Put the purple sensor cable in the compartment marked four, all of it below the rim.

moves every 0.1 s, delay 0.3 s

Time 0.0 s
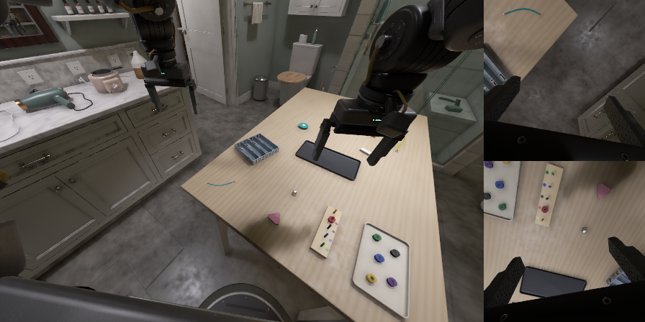C545 R553562316500600500401500514110e582464261 L446560370500600500401500513110e415489314

hold
B500500495
B500500484
B500500468
R502500499 L503499500 B500500452
B500500440
B500500431
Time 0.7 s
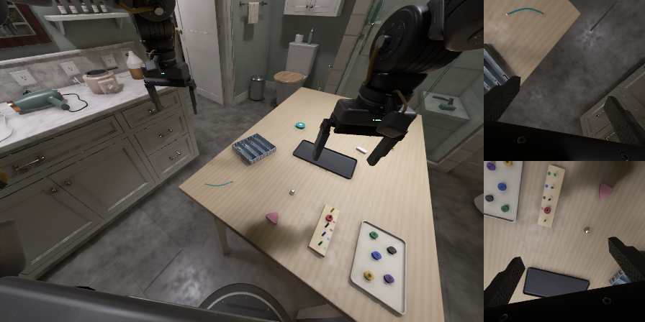C545 R553562316500600500401500514110e582464262 L446560370500600500401500513110e415489313

R501500499 L501500500 B500500428
B500500429
B500500433
R500500500 B500500441
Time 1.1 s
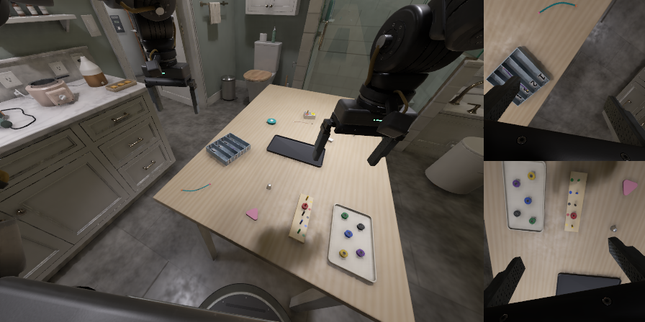C545 R553562316500600500401500514110e580464263 L447560370500600500401500513110e413488312

B500500453
B500500468
L498500499 B500500485
R497499501 L497500499
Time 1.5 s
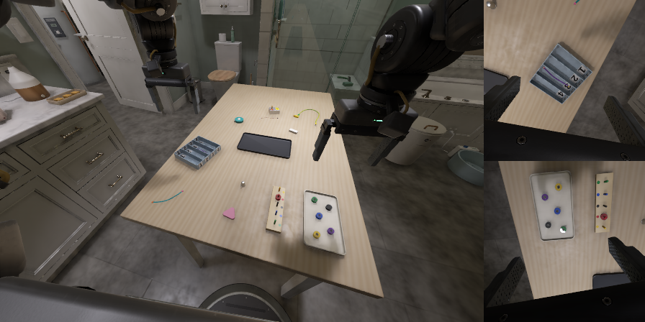C545 R553563316500600500401500514110e581464262 L447560370500600500401500513110e414489313

hold
hold
hold
hold
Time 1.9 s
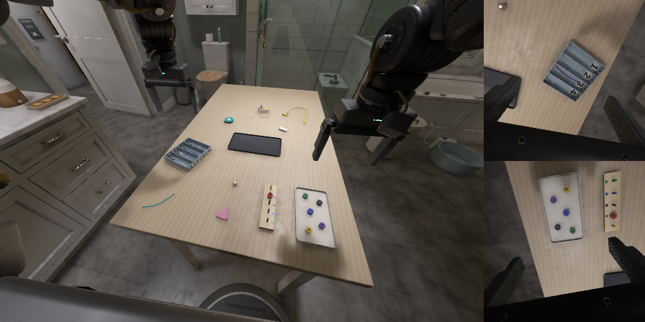C545 R553562317500600500401500513110e582464261 L446560370500600500401500513110e415489314

L500503501500506500483
L498506504500513500467
L497511507500522500500
L498515509500527500460
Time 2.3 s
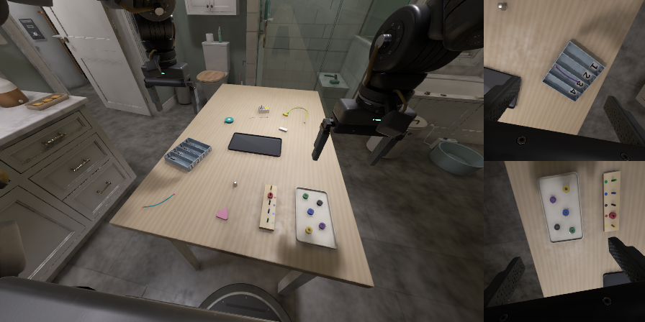C545 R553562317500600500401500514110e581464261 L446561370500600500401500515110e415489314

L497521511500530500468
L496525513500531500466
L495528514500531500500
L496529514501531500478e498519514
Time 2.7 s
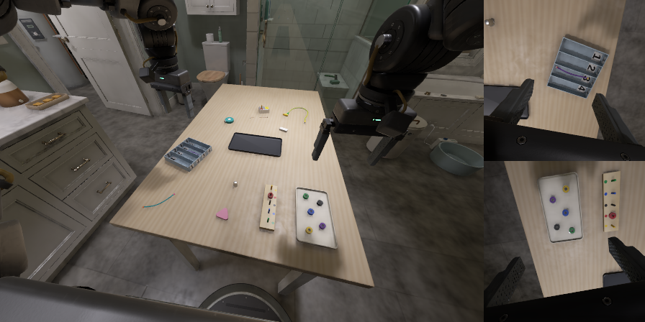C545 R553562317500600500401500514110e582464261 L445565372500600500410500544070e416490316

L497530513501531500500e496523516
L497530512500531500481e496523514
L497531511500531500500e497522513
L497531510500531500500e497522512
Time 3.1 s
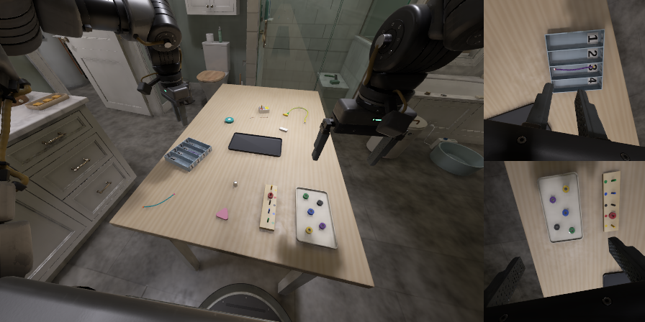C545 R553562317500600500401500514110e582464261 L444578379500600500441500581027e416498322

L497531509501531500500e496524513
L498531508501531500500e495525512
L499531506500531500500e496523510
L499530505500531500500e496523509
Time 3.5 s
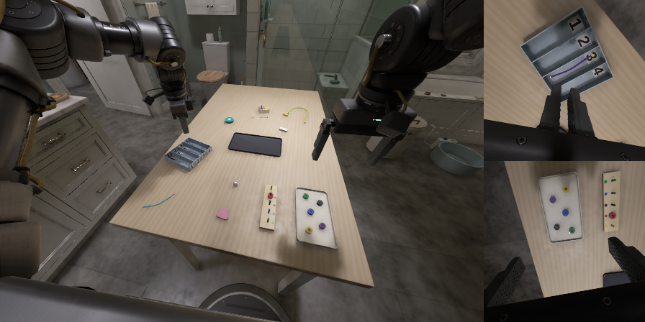C545 R553562317500600500401500514110e582464261 L443589382500600499475500597011e415505326

L499526503500531500500e496518506
L499522502501530500500e496515505
L500515501501525500500e495512503
L500510500500519500500
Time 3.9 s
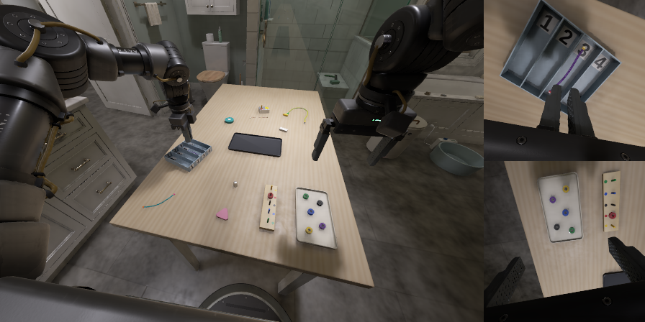C545 R553562317500600500401500514110e582464261 L442602385500600500518500598011e414515331

L500505500500510500500
hold
hold
hold
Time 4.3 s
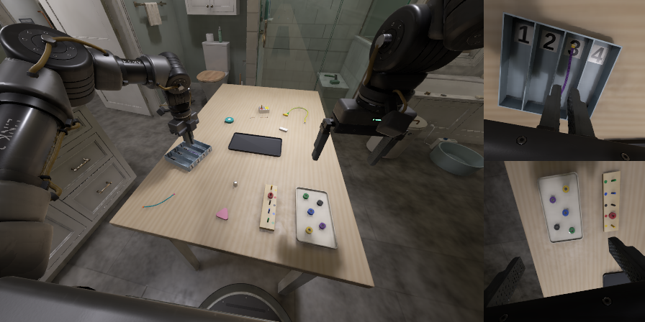C545 R553562317500600500401500514110e582464261 L442607385500600500549500587011e413520332

L499505500
L499512500
L500517500
L500518501
L500518500
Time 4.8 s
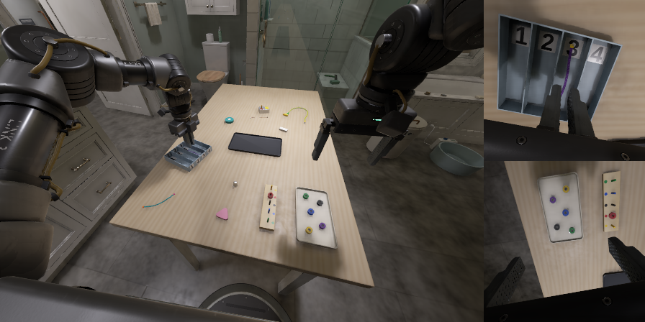C545 R553562317500600500401500514110e582464261 L442609385500600500549500587011e413520333

L500517500e496517504
L500514500
L500510500
hold
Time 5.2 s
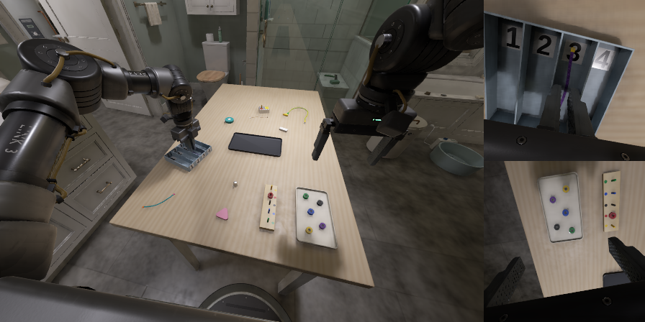C545 R553562317500600500401500514110e582464261 L442617385500600500549500587011e412526334

hold
L500502500
L500502500
hold
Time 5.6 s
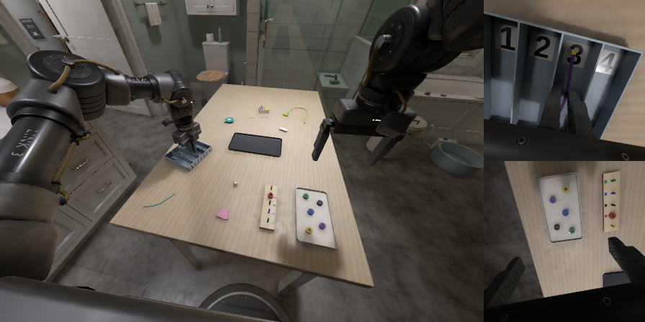C545 R553562317500600500401500514110e582464261 L442619385500600500549500587011e412529335

hold
L500500500
L500500500500501500489
hold
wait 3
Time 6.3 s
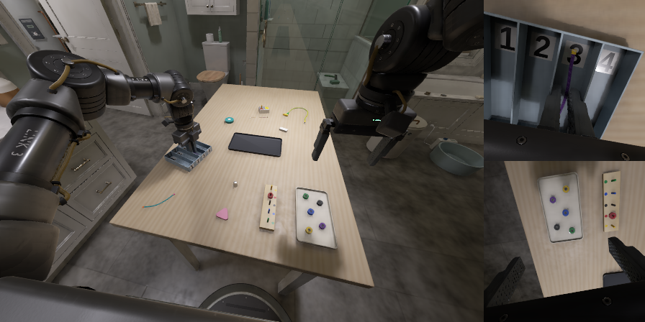C545 R553562317500600500401500514110e582464261 L442619385500600500550500587011e412529335

hold
L500497500
L500492500
L500485500
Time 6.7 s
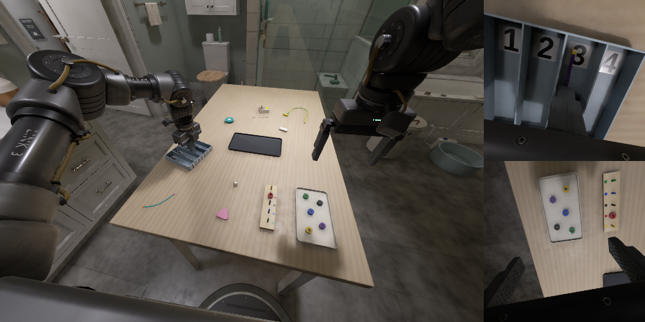C545 R553562317500600500401500514110e582464261 L442619385500600500550500587000e412529335

L500479500
L500478500
L501481500
L500488500
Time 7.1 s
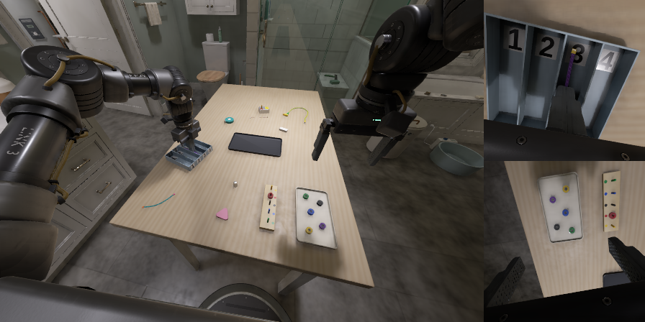C545 R553562317500600500401500514110e582464261 L442615385500600500550500587000e412527334

L500494500
hold
hold
hold
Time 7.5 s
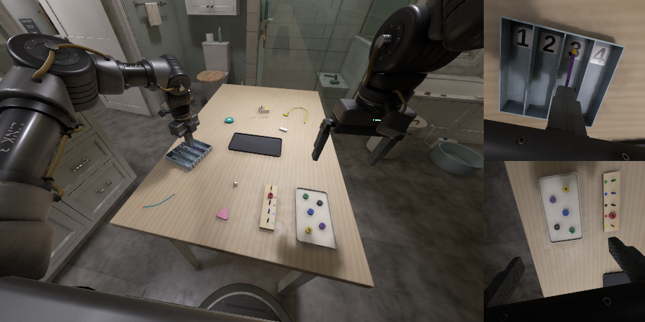C545 R553562317500600500401500514110e582464261 L442608385500600500550500587000e412523333

hold
hold
hold
hold
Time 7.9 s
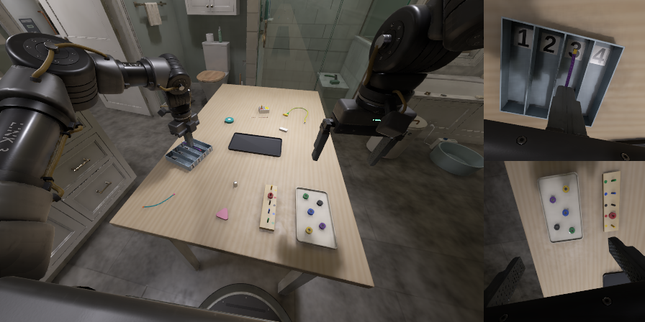C545 R553562317500600500401500514110e582464261 L442608385500600500550500587000e412522333

hold
L504499506
L507499514
L510500522
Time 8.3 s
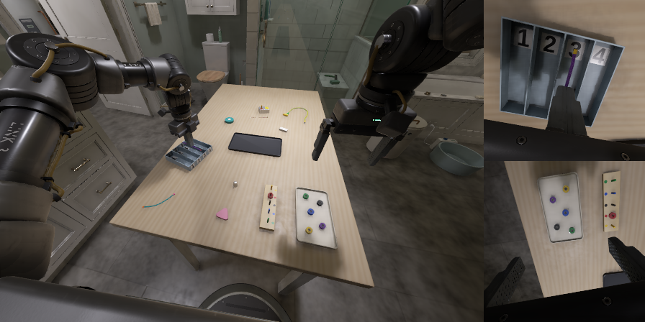C545 R553562317500600500401500514110e582464261 L442608385500600500550500587000e412523333

L510502524
L508509518
L504515509
L500520502
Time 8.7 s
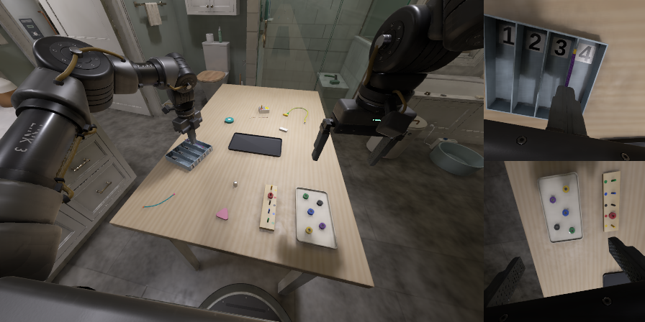C545 R553562317500600500401500514110e582464261 L445608391500600500550500587000e419524335

L500519500
L500517500
L500513500
L500507500
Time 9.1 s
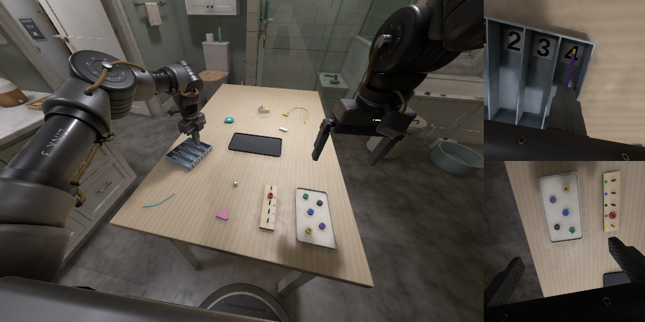C545 R553562317500600500401500514110e582464261 L446614395500600500550500587000e426530337

hold
hold
hold
hold
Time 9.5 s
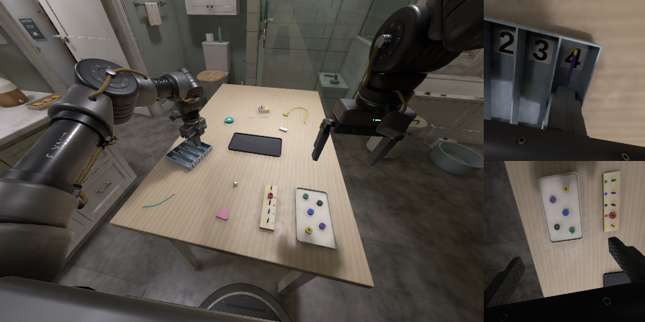C545 R553562317500600500401500514110e582464261 L446619395500600500550500587000e425533338

hold
hold
L500500500500499500510
hold
hold
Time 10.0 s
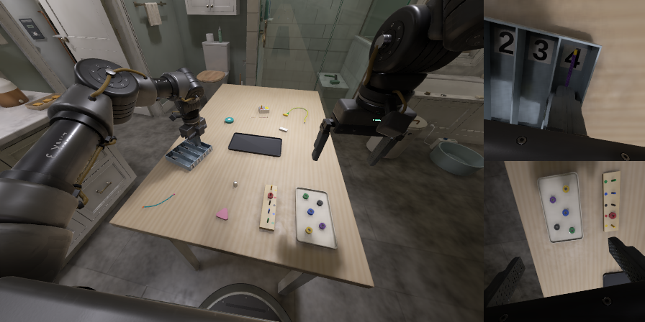C545 R553562317500600500401500514110e582464261 L446619395500600500550500587000e425533338

hold
hold
hold
L500496500
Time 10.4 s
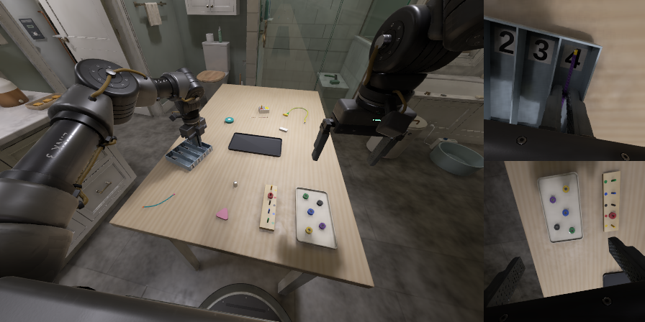C545 R553562317500600500401500514110e582464261 L446619395500600500549500587010e425533338

L500489500
L500480500
L500473499
L500468497
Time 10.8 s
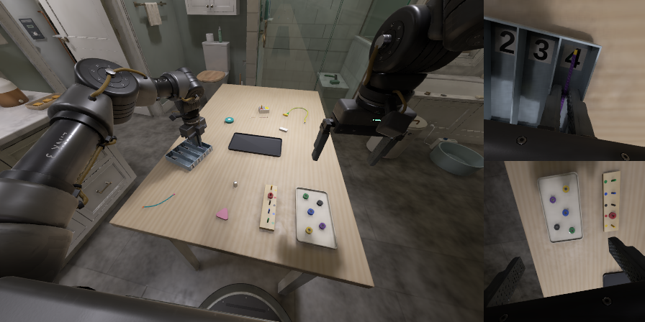C545 R553562317500600500401500514110e582464261 L446617395500600500549500587010e425532337

L500466494
L499466488
L498466480e482470488
L498467475500500500540e477470486
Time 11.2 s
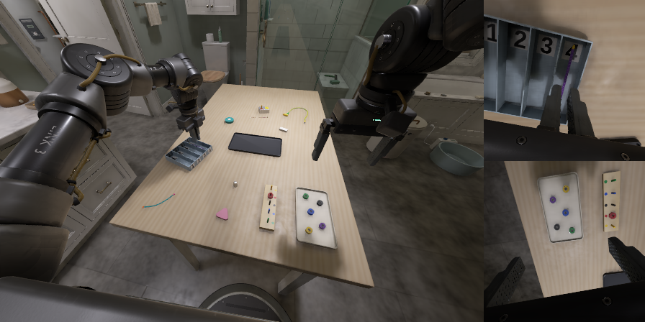C545 R553562317500600500401500514110e582464261 L446607394500600500549500587010e426527336

L498468473500500500540e478469483
L499473476499500500540e483473484
L499481481499500500540e489480488
L500489488499500500540
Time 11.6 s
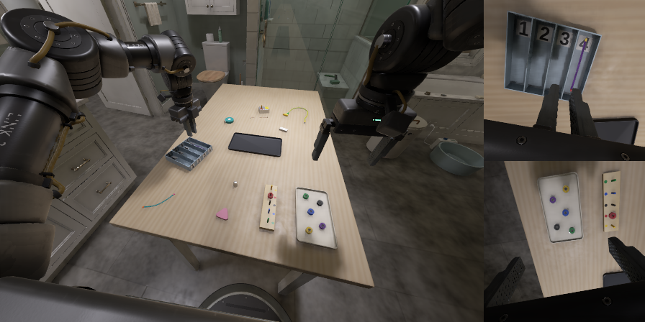C545 R553562317500600500401500514110e582464261 L446593387500600501549499587023e419515332

L499495495499500500540
L500498499499500499537
L500500500
hold
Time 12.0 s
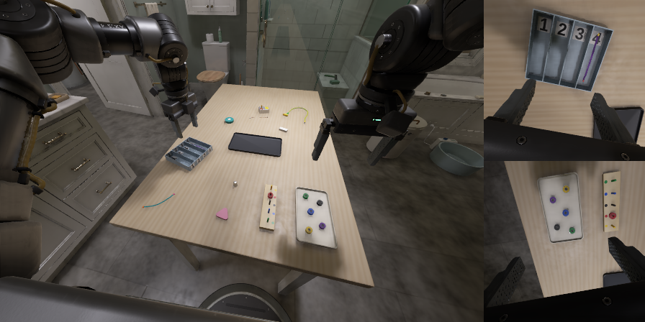C545 R553562317500600500401500514110e582464261 L445586380500600500549500587080e413507327

hold
hold
hold
hold
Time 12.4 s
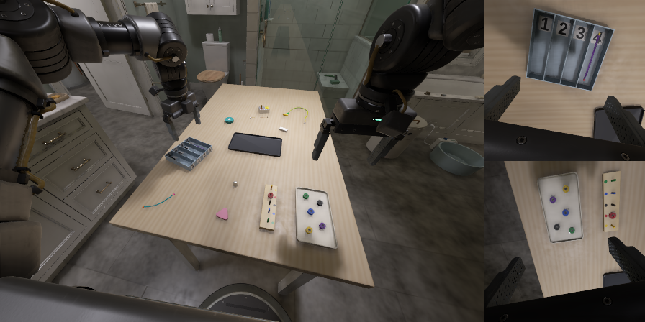C545 R553562317500600500401500514110e582464261 L445586380501600500549500587110e413507327

hold
hold
hold
hold
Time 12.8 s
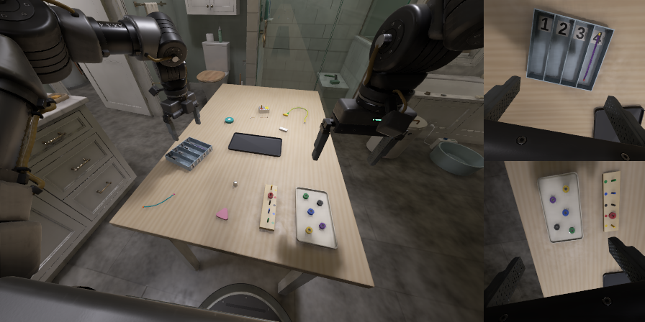C545 R553562317500600500401500514110e582464261 L445586380501600500549500587110e413507327

hold
hold
hold
hold
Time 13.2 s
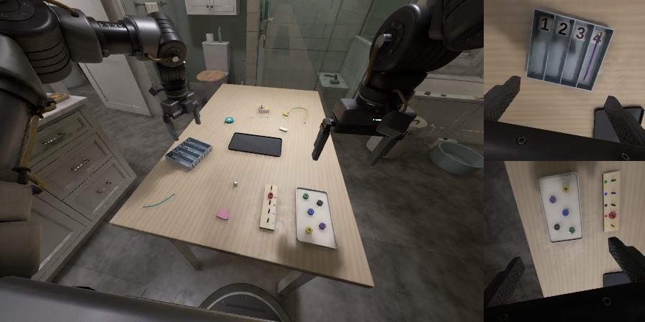C545 R553562317500600500401500514110e582464261 L445586380501600500549500587110e413507327

done
